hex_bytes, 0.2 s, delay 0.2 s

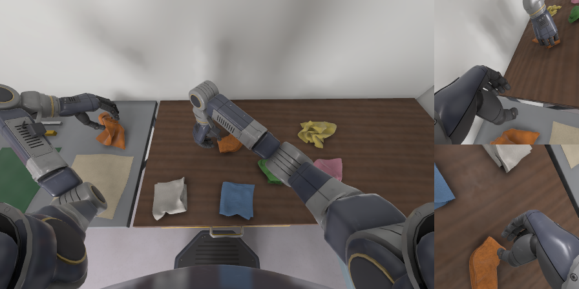R -8 590 389, 54 82 19, -77 57 -27, 22, tips 15 28 124, 21 65 126, 4 66 125, -13 66 122, -28 68 110. L -370 468 391, 19 97 15, -75 25 -61, 40, tips 15 -19 125, 21 -74 126, 4 -75 125, -12 -75 122, -28 -77 109. Base. Head 0 57. Camera 1470, 0 84 54, 100 0 0

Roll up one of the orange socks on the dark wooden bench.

8047757E66A18077F9C44800800800800800800800800800800800800800800800800800800800800800971800800800800800800800800800800800800800800800800800800800800
